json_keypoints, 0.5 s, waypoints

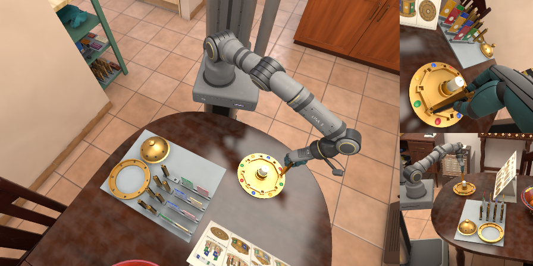R 415 338 146, -1 0 -100, 11 -99 0, 3, tips 13 27 104, 13 49 106, 5 37 55. Base. Camera 776 93 918, -48 -13 -87, -22 97 -2
{"arm": {"points": [416.1, 337.9, 266.4, 413.9, 349.0, 146.4, 416.5, 326.1, 146.4], "thumb": [13.0, 27.2, 104.2], "index": [13.2, 48.7, 105.6], "middle": [5.3, 37.0, 54.9]}, "base": [0.0, 0.0, 0.000]}

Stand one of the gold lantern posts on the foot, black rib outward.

{"arm": {"points": [418.7, 336.0, 262.1, 417.0, 346.3, 142.1, 419.4, 326.4, 142.1], "thumb": [13.6, 34.1, 102.5], "index": [14.2, 41.7, 103.5], "middle": [5.2, 36.9, 54.7]}, "base": [0.8, 0.4, 0.001]}
